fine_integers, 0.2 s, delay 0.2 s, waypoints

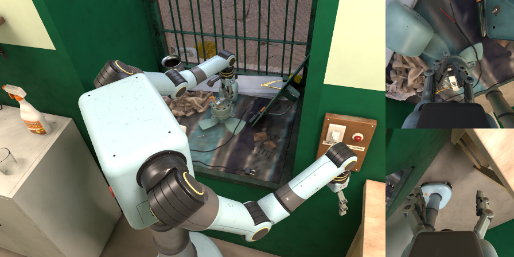R 516 -241 248, 0 0 -100, 0 -100 0, 104. L 536 490 133, 1 0 -100, 1 -100 0, 10. Camera -49 -677 1342, 21 65 -73, 90 -43 -12
51635,-24093,24823,31412,-1,9,10400,53649,48963,13288,-31394,-109,-108,975

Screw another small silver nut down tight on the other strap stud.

51650,-24109,24833,31414,-1,13,10400,53465,48337,13231,-29681,10076,-162,878
